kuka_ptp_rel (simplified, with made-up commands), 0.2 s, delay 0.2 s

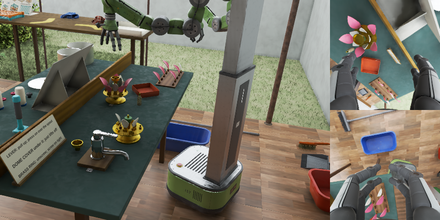R joints 29 -31 85 57 124 143 -100, 402 -377 210, 0 0 -100, -97 -24 0, 16, tips 18 -16 146, 18 16 146, -18 17 147, -18 -16 146. L joints 30 8 69 42 105 165 -121, 499 438 292, 0 0 -100, 96 -28 0, 126, tips 18 74 147, 18 -74 147, -18 -74 147, -18 74 147. Torso joints 818. Base. Camera -816 1777 796, 50 -75 -43, -81 -58 6

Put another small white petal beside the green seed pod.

R: PTP_REL {A1 0.15, A2 0.10, A3 -0.33, A4 0.20, A5 0.04, A6 0.07, A7 0.86}
R: GRIP(16.3)
L: PTP_REL {A1 -1.78, A2 -1.05, A3 0.81, A4 -0.31, A5 0.39, A6 -0.45, A7 -1.31}
L: GRIP(109.0)
L: SET_thumb({thumb_x 0.0, thumb_y -9.9, thumb_z 0.1})
L: SET_index({index_x 0.0, index_y 9.9, index_z 0.1})
L: SET_middle({middle_x 0.0, middle_y 9.9, middle_z 0.1})
L: SET_ring({ring_x 0.0, ring_y -9.2, ring_z 0.2})
